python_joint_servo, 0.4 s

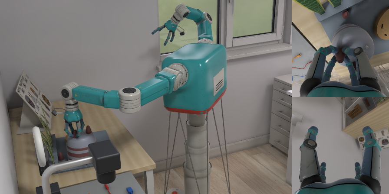R joints 97 91 -35 139 105 -98 30, 329 -278 434, 64 1 -76, 53 72 46, 126, tips 0 -73 123, 72 0 123, 0 72 123, -72 0 123. L joints 14 89 -8 85 88 -93 156, 374 623 158, 1 1 -100, 92 -40 1, 20, tips 0 16 123, 16 0 123, 0 -18 123, -18 0 123. Torso joints 438. Base. Camera -674 1853 920, 44 -82 -35, -89 -46 -5
right.servo_j([1.690, 1.594, -0.613, 2.432, 1.836, -1.708, 0.516])
right.gripper.move(0.126)
right.move_thumb(0.000, -0.073, 0.123)
right.move_index(0.072, 0.000, 0.123)
right.move_middle(0.000, 0.072, 0.123)
right.move_ring(-0.072, 0.000, 0.123)
left.servo_j([0.248, 1.550, -0.144, 1.492, 1.543, -1.626, 2.724])
left.gripper.move(0.020)
left.move_thumb(0.000, 0.016, 0.123)
left.move_index(0.016, 0.000, 0.123)
left.move_middle(0.000, -0.018, 0.123)
left.move_ring(-0.018, 0.000, 0.123)
torso.move(0.438)
base.move(0.000, 0.000, 0.000)

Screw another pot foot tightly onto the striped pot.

right.servo_j([1.692, 1.592, -0.614, 2.431, 1.836, -1.710, 0.518])
left.servo_j([0.240, 1.548, -0.143, 1.493, 1.542, -1.620, 2.723])
left.gripper.move(0.005)
left.move_thumb(0.000, -0.002, 0.113)
left.move_index(-0.008, 0.000, 0.107)
left.move_middle(0.000, 0.007, 0.108)
left.move_ring(0.007, 0.000, 0.108)
